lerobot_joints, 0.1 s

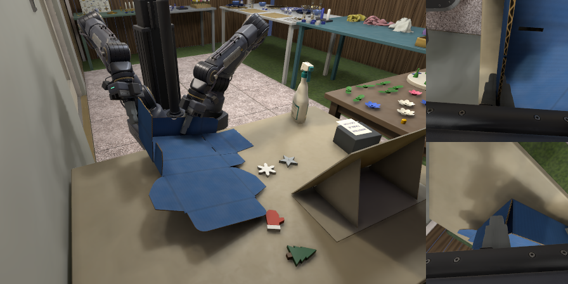R joints 8 -29 5 125 -25 49 -33, 331 -312 777, 55 -11 -83, -45 80 -40, 0. L joints -11 38 46 105 -32 40 -25, 347 -146 689, 4 -52 -86, 99 -7 9, 2. Torso joints 166. Base. Camera 1107 -508 1186, -70 45 -55, 56 83 -2
{"right_j1.pos": 7.7, "right_j2.pos": -28.5, "right_j3.pos": 5.0, "right_j4.pos": 125.4, "right_j5.pos": -25.3, "right_j6.pos": 49.0, "right_j7.pos": -32.5, "right_grip.pos": 0, "left_j1.pos": -10.9, "left_j2.pos": 38.2, "left_j3.pos": 45.7, "left_j4.pos": 104.9, "left_j5.pos": -32.5, "left_j6.pos": 40.5, "left_j7.pos": -24.7, "left_grip.pos": 2, "t1.pos": 166.2, "forward.pos": 0.0, "left.pos": 0.0, "turn_left.pos": 0.0}

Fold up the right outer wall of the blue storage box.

{"right_j1.pos": 7.5, "right_j2.pos": -28.5, "right_j3.pos": 5.2, "right_j4.pos": 125.3, "right_j5.pos": -24.9, "right_j6.pos": 49.1, "right_j7.pos": -32.4, "right_grip.pos": 0, "left_j1.pos": -10.4, "left_j2.pos": 38.6, "left_j3.pos": 46.1, "left_j4.pos": 104.8, "left_j5.pos": -32.2, "left_j6.pos": 40.4, "left_j7.pos": -25.5, "left_grip.pos": 0, "t1.pos": 166.1, "forward.pos": 0.0, "left.pos": 0.1, "turn_left.pos": 0.0}
